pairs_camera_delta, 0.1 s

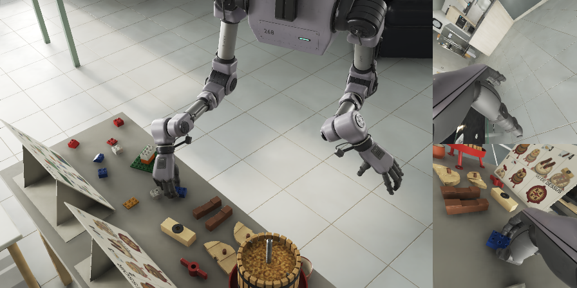R -141 163 1657, 25 77 59, -22 64 -74, 26, tips 14 27 124, 22 68 125, 5 68 125, -11 40 64, -27 37 57. L 515 120 1516, 20 66 72, -72 -40 56, 96, tips 15 12 123, 26 -105 124, 5 -106 125, -16 -106 122, -40 -102 103. Base. Camera 1212, -5 -76 -65

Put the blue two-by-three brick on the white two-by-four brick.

R: position x=-5 y=-16 z=-6 rotation rx=+0.1 ry=+2.1 rz=+1.8 grip=-15 thumb thumb_x=+4 thumb_y=+32 thumb_z=-12 index index_x=-1 index_y=-15 index_z=-5 middle middle_x=+0 middle_y=-16 middle_z=-7 ring ring_x=+0 ring_y=+0 ring_z=-3 little little_x=+0 little_y=+0 little_z=-1 | base forward=+0 left=+0 turn_left=+0.0
